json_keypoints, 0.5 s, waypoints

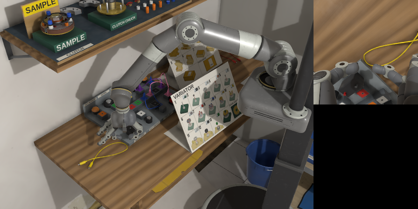R 617 321 928, 0 0 -100, 83 55 0, 30, tips 0 -28 157, 30 117 163, 0 26 160, -30 124 157. Base. Camera -122 1311 2116, 39 -68 -63, -87 -49 -1
{"arm": {"points": [616.6, 320.3, 1048.4, 595.9, 306.8, 928.3, 637.5, 334.3, 928.4], "thumb": [0.0, -27.7, 157.5], "index": [30.3, 117.4, 163.2], "middle": [0.0, 25.6, 159.7], "ring": [-30.3, 124.0, 157.4]}, "base": [0.0, 0.0, 0.000]}

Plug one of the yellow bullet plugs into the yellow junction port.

{"arm": {"points": [616.7, 320.5, 1066.9, 595.5, 306.8, 946.9, 637.6, 334.6, 946.9], "thumb": [0.0, -27.5, 157.5], "index": [30.3, 121.5, 159.7], "middle": [0.0, 26.1, 159.5], "ring": [-30.3, 124.3, 157.0]}}
